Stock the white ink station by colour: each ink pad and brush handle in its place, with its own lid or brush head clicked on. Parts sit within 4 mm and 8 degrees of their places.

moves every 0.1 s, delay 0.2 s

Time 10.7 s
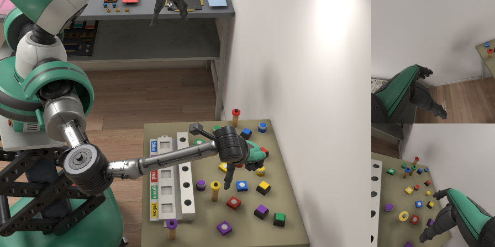C542 R536705427501600501562499579096t515488623i523606624m506606625r491540569l478539562e444681408 L487668565501600500409501458096t515512623i521394624m504394625r487393622l472396602e413648618

R498507499502501499500t500511501i500486501m500488500r500500499
R498520498502501499500t500513500i500488500m500488500
R497534498502500499500t500512500i500489500m500488500e489509495
R497544499502500499500t500513500i500489500m500488500e490513496 Le501503501
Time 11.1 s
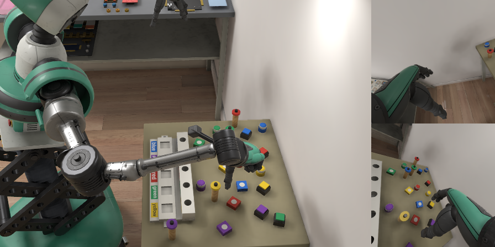C542 R536707427502600502562497578080t515498624i524592626m506596625r490540567l479539560e443681407 L487668565501600500409501458096t515512623i521394624m504394625r487393622l472396602e413648618

R498545499t500513500i500490500m501488500e492514497 Le501502501
R499535500t500510500i500495500m501490500e495508499
R498527500t500503500i500496500m500495500e497506500
R499517500t500502500m500497500e498505500
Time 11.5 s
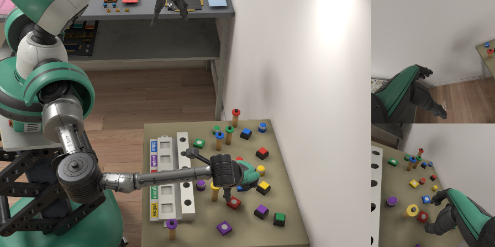C542 R535723427502600504562495578054t515512624i524579626m506582625r490540567l479539560e439686405 L487668565501600500409501458096t515512623i521394624m504394625r487393622l472396602e413648618

R501508500t500504499i500496499m500497499r500500499l500500499e499505501
R500503500t500499500i500499500m500499500e500502500
Rt500501500i500501500
hold
